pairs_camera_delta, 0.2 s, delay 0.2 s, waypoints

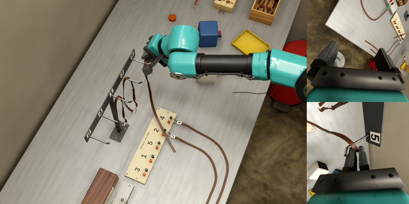R -16 -153 1353, -56 13 82, -72 -57 -40, 9. L 158 512 1138, -44 5 89, -2 -100 5, 94. Camera 1439, -3 -46 -89

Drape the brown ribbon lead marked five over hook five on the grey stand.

R: position x=+44 y=+39 z=+34 rotation rx=+0.5 ry=-0.1 rz=+0.0 grip=-9 | L: position x=+0 y=+0 z=+0
